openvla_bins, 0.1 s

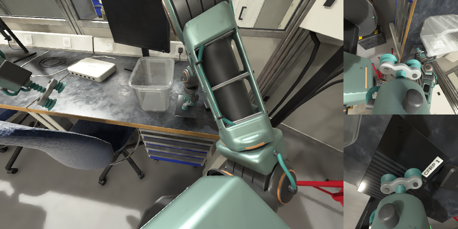R 89 -48 686, 0 64 77, 78 -48 40, 0. L -285 -46 316, 47 38 79, 24 -92 30, 40. Camera 544, 0 -65 -76

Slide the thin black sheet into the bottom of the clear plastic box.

131 116 114 128 128 128 0 128 128 128 128 128 128 255
